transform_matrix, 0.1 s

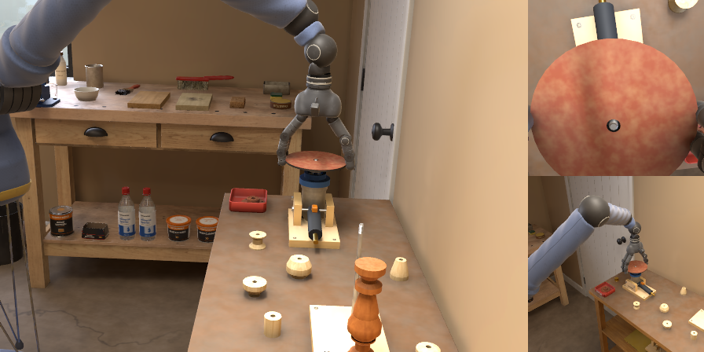R 487 -890 1041, 1 -1 -100, -41 91 -1, 144, tips 0 -87 177, 15 79 179, -15 79 179. Base. Camera -795 -1697 1504, 76 57 -32, 61 -79 4
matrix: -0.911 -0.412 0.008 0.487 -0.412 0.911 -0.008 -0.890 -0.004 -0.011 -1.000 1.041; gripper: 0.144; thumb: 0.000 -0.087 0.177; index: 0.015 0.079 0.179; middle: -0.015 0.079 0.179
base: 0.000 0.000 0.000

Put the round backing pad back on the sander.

matrix: -0.911 -0.412 0.008 0.486 -0.412 0.911 -0.009 -0.890 -0.004 -0.011 -1.000 1.036; gripper: 0.129; thumb: 0.000 -0.073 0.182; index: 0.015 0.066 0.181; middle: -0.015 0.067 0.181
